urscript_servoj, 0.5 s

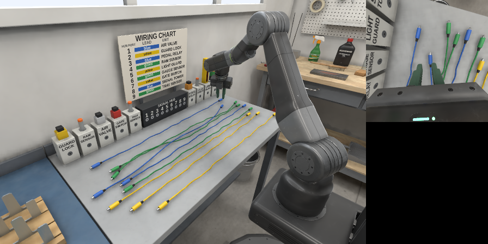R joints 21 48 66 -13 57 56, 622 -326 76, 8 -24 -97, -94 -34 0, 21. Torso joints 420. Base. Camera 16 627 556, 59 -63 -51, -72 -69 1
servoj([0.3596, 0.8449, 1.1499, -0.2347, 0.9922, 0.9789])
rq_move(206)
set_torso([0.420])
set_base([0.000, 0.000, 0.0000])

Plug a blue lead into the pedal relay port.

servoj([0.3699, 0.8852, 1.1301, -0.2504, 0.9757, 1.0240])
rq_move(204)
set_base([0.000, 0.000, 0.0002])
